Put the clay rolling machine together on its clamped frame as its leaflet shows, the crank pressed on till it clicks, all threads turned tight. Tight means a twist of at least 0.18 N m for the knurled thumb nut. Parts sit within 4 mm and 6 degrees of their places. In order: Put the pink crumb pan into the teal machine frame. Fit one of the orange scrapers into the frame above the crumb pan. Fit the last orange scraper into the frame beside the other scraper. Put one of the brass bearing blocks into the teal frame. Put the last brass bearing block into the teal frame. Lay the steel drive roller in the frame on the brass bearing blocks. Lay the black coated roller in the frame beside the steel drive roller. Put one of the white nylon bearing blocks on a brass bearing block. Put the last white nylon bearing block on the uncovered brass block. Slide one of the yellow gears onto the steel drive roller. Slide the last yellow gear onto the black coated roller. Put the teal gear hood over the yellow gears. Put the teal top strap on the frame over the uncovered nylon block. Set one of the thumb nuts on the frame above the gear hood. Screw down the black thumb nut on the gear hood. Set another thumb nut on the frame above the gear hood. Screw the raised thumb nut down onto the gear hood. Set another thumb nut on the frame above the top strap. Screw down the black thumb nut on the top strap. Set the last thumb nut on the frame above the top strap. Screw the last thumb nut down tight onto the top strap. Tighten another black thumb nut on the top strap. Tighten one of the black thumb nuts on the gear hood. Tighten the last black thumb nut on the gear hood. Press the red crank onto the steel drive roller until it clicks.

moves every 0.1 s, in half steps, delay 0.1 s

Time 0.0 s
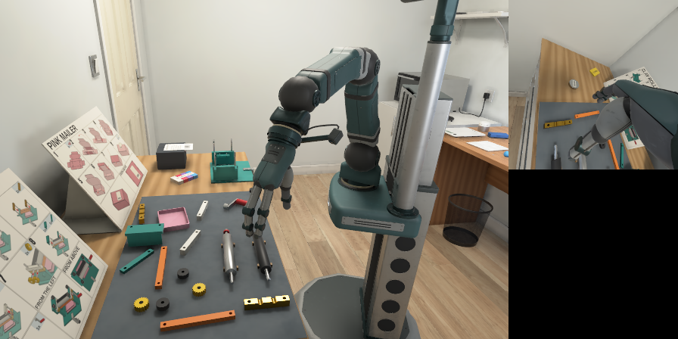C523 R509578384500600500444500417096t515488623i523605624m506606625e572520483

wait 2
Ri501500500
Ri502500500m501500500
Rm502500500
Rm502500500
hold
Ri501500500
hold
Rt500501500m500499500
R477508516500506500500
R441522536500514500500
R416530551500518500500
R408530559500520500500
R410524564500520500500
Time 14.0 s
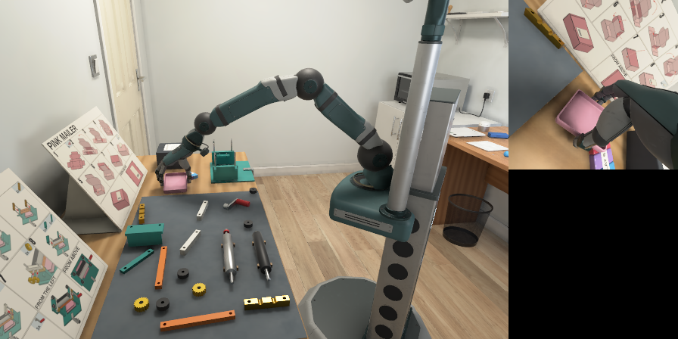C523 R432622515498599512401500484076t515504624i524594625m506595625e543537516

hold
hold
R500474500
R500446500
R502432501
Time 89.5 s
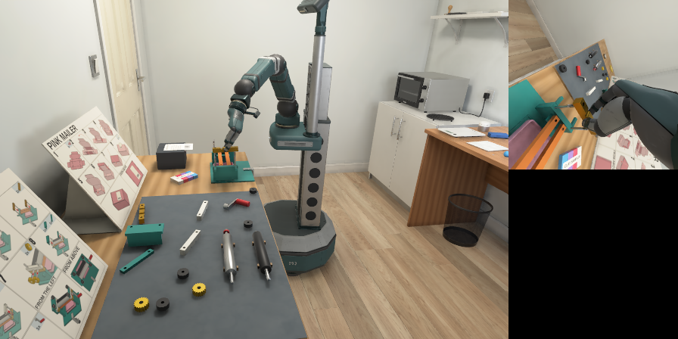C523 R476596531455589489513494401001t516536624i517558625m507545563e525535646

R499512502500500500500
R500512500
hold
hold
R502498501
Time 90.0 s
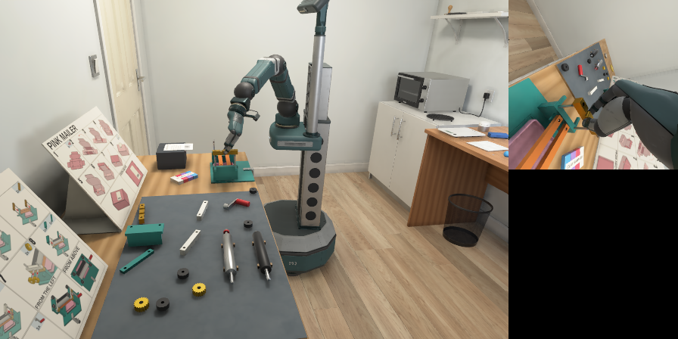C523 R475598531455589489513494401001t516536623i517558625m507545563e525536646

hold
hold
R502510501
R502524501
R501530503
R501530503t505526489
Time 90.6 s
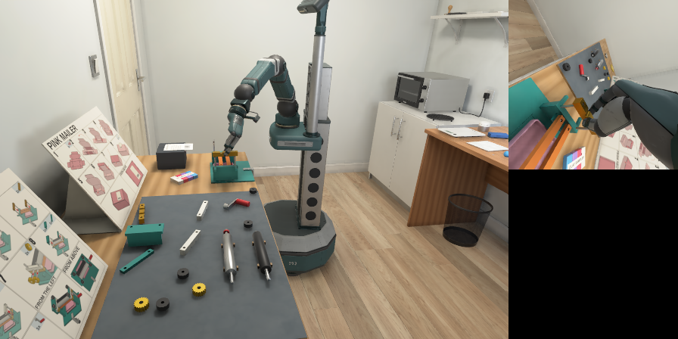C523 R475602531455589489513494401001t516536623i517558625m507545563e525536645

R502530501
R502532501
R502526501
R501520503
hold
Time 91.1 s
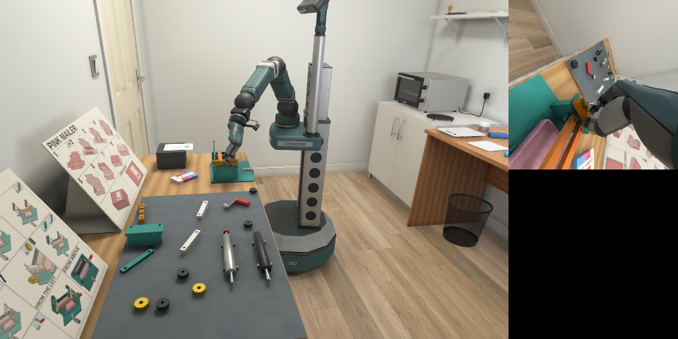C523 R475608531455589489513494401001t516536624i517558625m507545563e524538644

hold
R502500501
hold
Rt504520492i503480491
Rt502507498i501493498
Rt500499500i499501500
R502502501t500497500i499503500
Rt500495500i499505500
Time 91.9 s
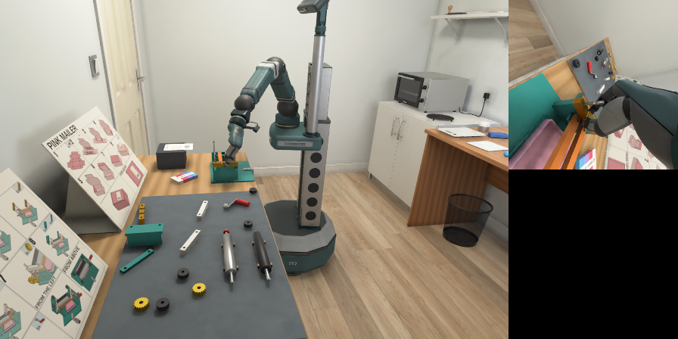C523 R475610531455589489513494401003t516534624i517560626m507545563e524538644

Rt500491500i499508500m500498503
Ri498506500m500498507
Rt499496501i499503500m500498508
R500496500m499500506
R500480500m499500502
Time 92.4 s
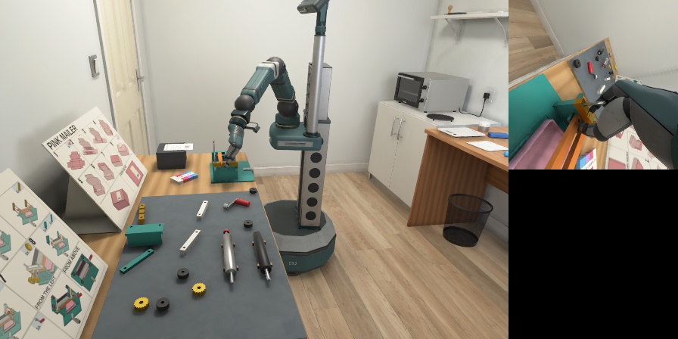C523 R476610531455589489513494401014t515526625i515568626m507543570e524538644

R499462502m500500502
R499444502m500500502
R500436500
R500424500m500501502
R500420500
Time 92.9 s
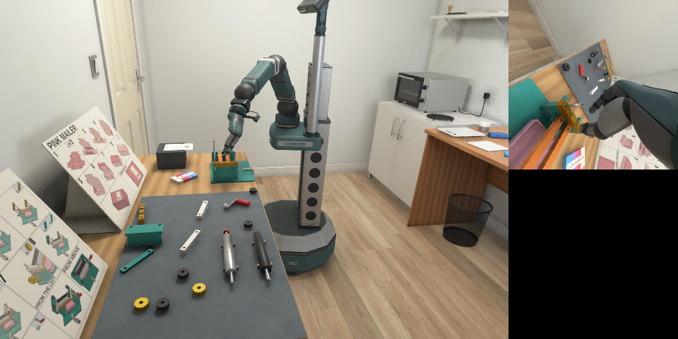C523 R476597531455589489513494401014t515526625i515568626m506543573e525536646

R499444502
R500474500
R500492500m500500501
R500496500
hold
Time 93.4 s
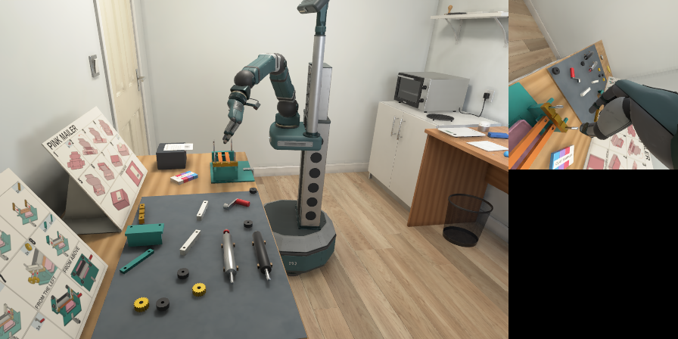C523 R476587531455589489513494401014t515526625i515567626m507543574e525534647

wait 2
B500500499
B500500494
B499500487
B498500479
R499500502 B498500472
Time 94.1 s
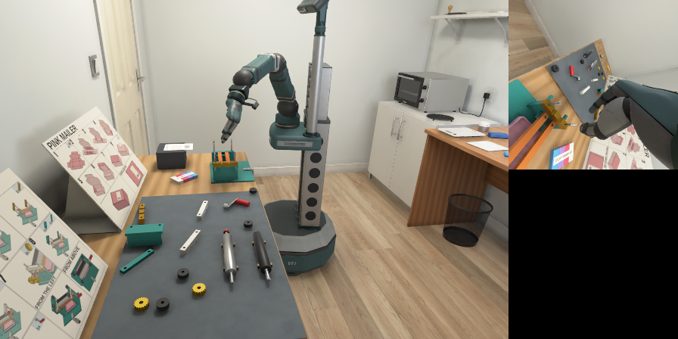C523 R473587532455589489512494401014t515526625i515567626m507543574e525534647

B498500466
B498500459
R499498502 B497500453
B496500448
B496500443
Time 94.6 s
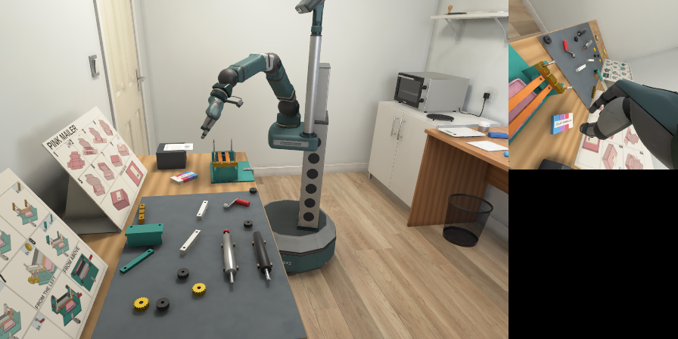C523 R452587546454589496498494400014t515526625i515567626m507543574e519534653

R500500500 B496500437
B496500432
R499500502 B495500428
B495500425
B494500421
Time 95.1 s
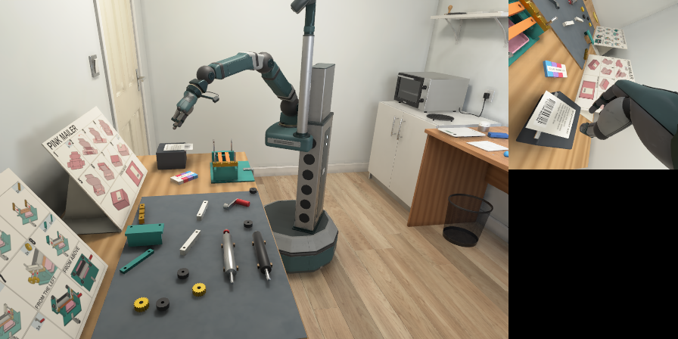C523 R421587576454589507475494403014t515526625i515567626m507543574e511534664

R499500502 B494500418
B494500416
B495500415
B494500413
B494500413
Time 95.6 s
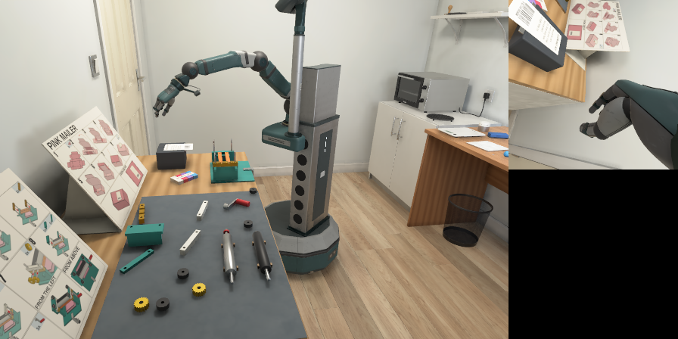C523 R393587624458589520447494415014t515526625i515567626m507543574e505534681

B494500413
B494500414
B494500415
B494500416
B495500419
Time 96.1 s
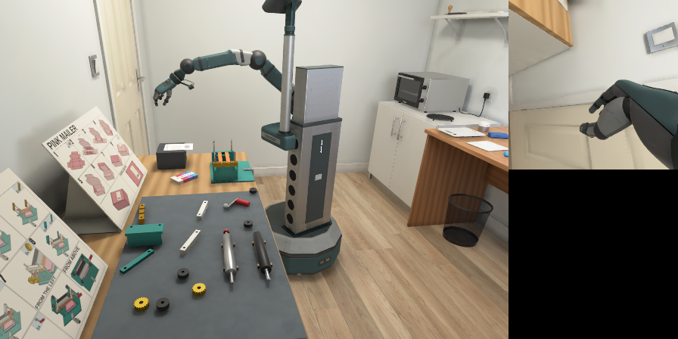C523 R380587680467589532423494436014t515526625i515567626m507543574e505534699

B495500422
B495500426
B495500429
B495500433
B495500439
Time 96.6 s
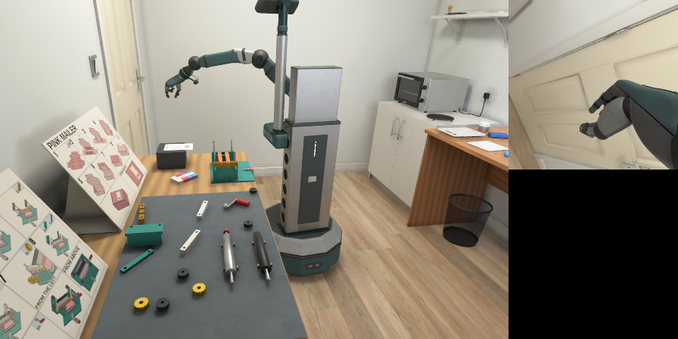C523 R384587732477589540408494460014t515526625i515567626m507543574e509534715

B496500445
R500498500 B497500450
R500498500 B497500457
B497500463
R501500498 B497500470
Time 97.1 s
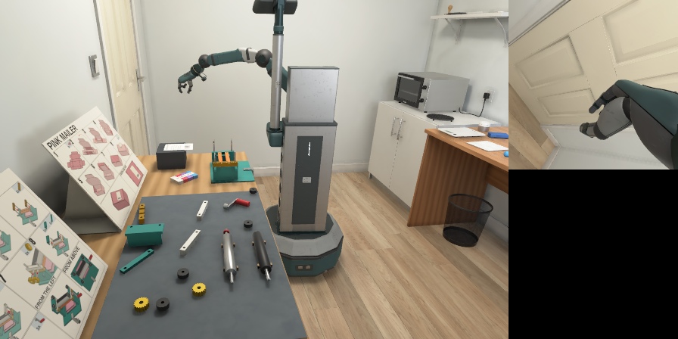C523 R395587766485589544402494479014t515526625i515567626m507543574e515534725

R500500500 B498500476
B499500483
R499500497 B499500490
B498500498
B494500506
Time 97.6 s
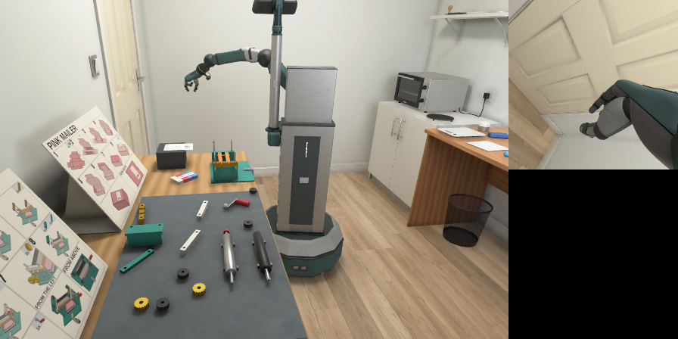C523 R402587779489589545401494487014t515526625i515567626m507543574e518534729

B485500516
B474499526
R500498496 B465499535
B457498542
R500498500 B449498549
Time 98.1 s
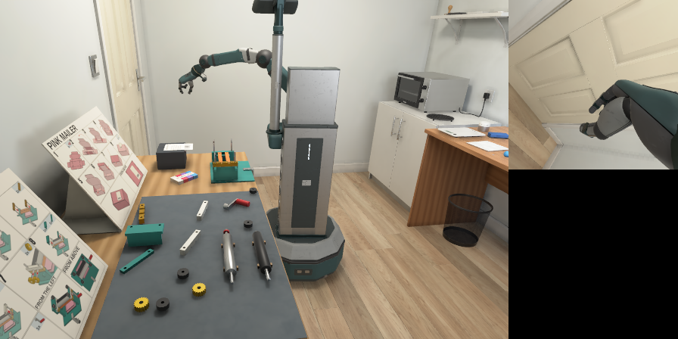C523 R394587751485589544403494478014t515526625i515567626m507543574e514534708

R500498496 B442497556
B438497562
B434496567
B431496569
B430495571
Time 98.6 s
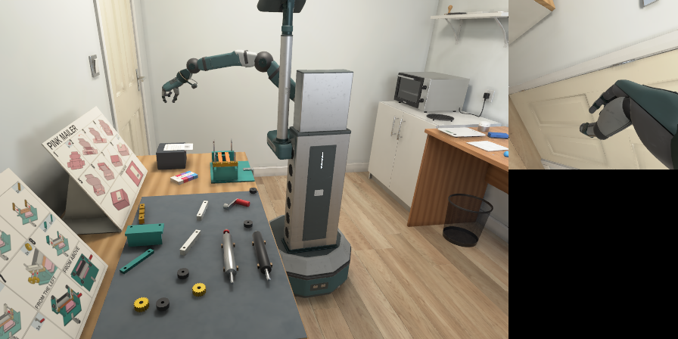C523 R387587677475589539410494457014t515526625i515567626m507543574e514534660

B431495570
B433496568
B436496563
B441496560
B447497554
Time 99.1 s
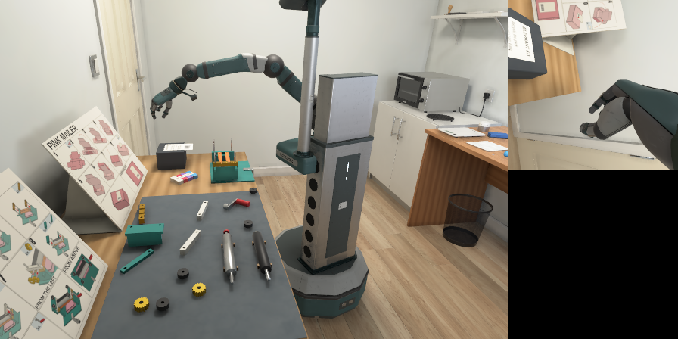C523 R398587602467589532422494437014t515526625i515567626m507543574e523534620

B454498545
B463498537
B472498529
R499500502 B481499519
B491499507
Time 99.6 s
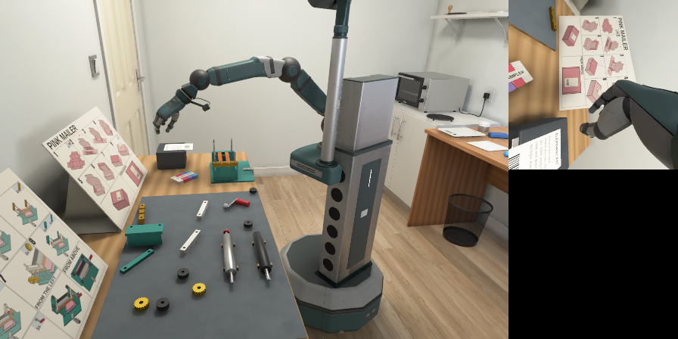C523 R415587551462589527434494425014t515526625i515567626m507543574e535534590

R500500504 B499499505
B504499513
R500500500 B507499527
R502500496 B510500539
R501500498 B512500549
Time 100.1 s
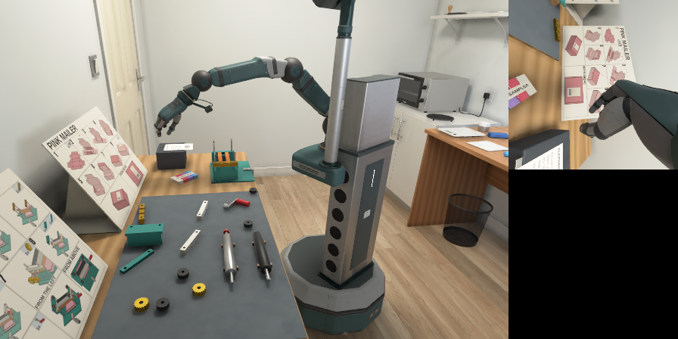C523 R418587544461589525437494423014t515526625i515567626m507543574e536534587

R501500498 B515500557
B517500565
R500500500 B520501573
B521501580
R501498498 B522501584
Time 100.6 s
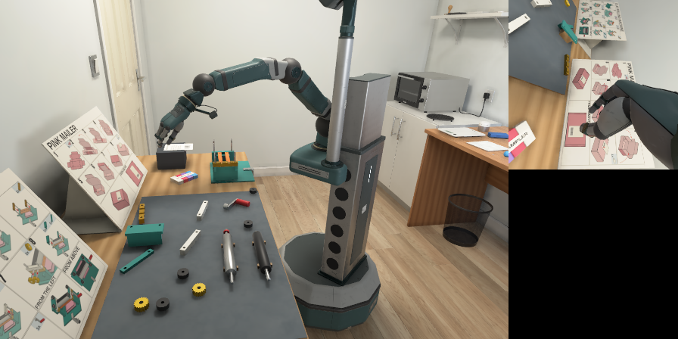C523 R428587509456589515456494410014t515526625i515567626m507543574e533534577

B523502587
B524502589
B524502588
B523502585
B522502581
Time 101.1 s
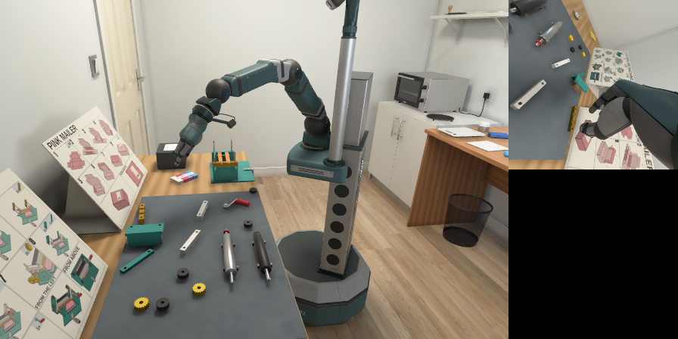C523 R449587473454589503481494402014t515526625i515567626m507543574e533534568

B520502575
B518501568
B516501559
R499500502 B514501549
B511501539
